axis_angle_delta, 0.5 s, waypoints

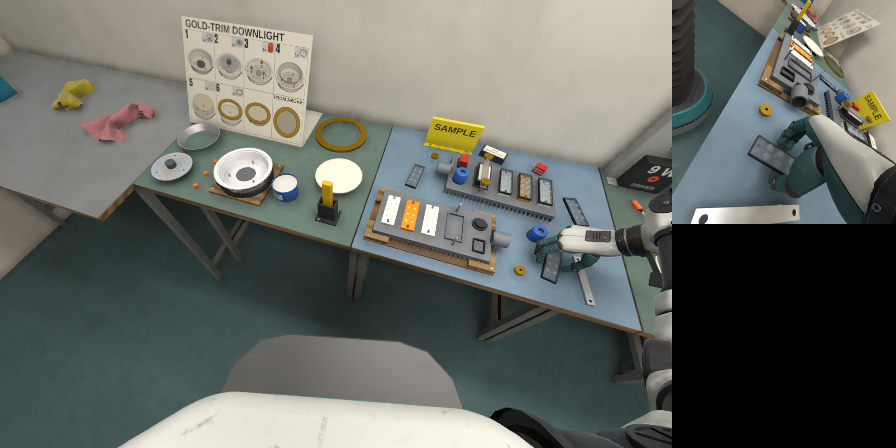R 412 -525 15, 0 0 -100, 47 88 0, 44, tips 15 18 124, 24 76 125, 7 76 125, -10 40 66, -21 39 59. Base. Camera 72 -1 646, 56 4 -83, 7 -100 -1

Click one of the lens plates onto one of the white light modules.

position: 0.0 0.0 -0.1; rotation: -0.93 0.35 -0.12 0.1; gripper: 3.4; thumb: 0.0 0.5 0.0; index: 0.0 -0.5 0.0; middle: 0.0 -0.5 0.0; little: 0.0 0.0 -0.1
base: 0.0 0.1 0.0
